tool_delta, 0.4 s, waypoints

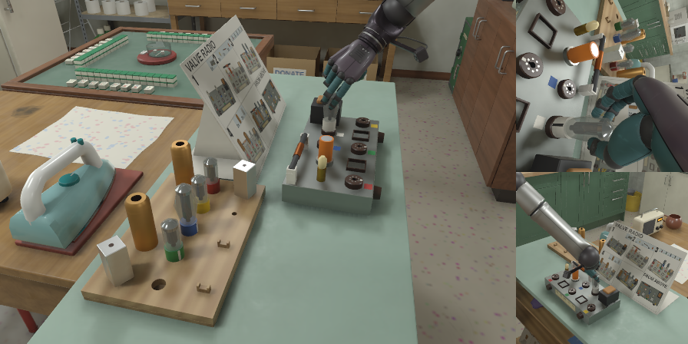R 171 385 871, -40 88 25, -56 -1 -83, 24, tips 14 27 124, 25 66 125, 6 66 125, -10 43 56, -22 42 51. Base. Camera 525, -1 56 83, 100 1 0

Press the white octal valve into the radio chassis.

R500500500500500500488t500499500i500501500m500501500r500500500l500500500 B500500500
